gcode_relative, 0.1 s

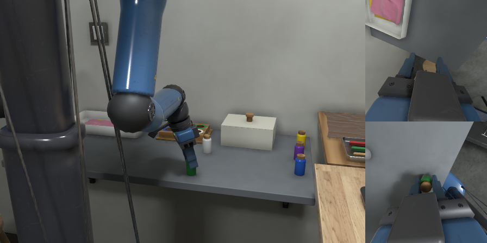R 243 -290 845, 9 -24 -97, -94 -35 0, 31. L 451 272 953, 20 -3 -98, -98 -1 -20, 56. Base. Camera -855 -387 1360, 94 11 -33, 11 -99 -1

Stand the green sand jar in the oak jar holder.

T1 G91 G1 X-0.4 Y0.0 Z8.8 A0.0 B0.0 C0.0 S20.7
